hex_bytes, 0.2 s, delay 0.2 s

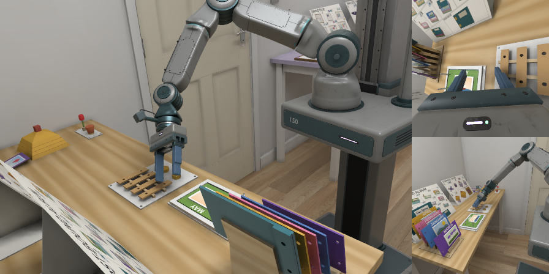R -140 447 775, -3 68 -73, -70 51 50, 66. Base. Camera 515, -4 41 91, 100 9 0

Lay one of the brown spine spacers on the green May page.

7EF8A97F862394870C662800800800
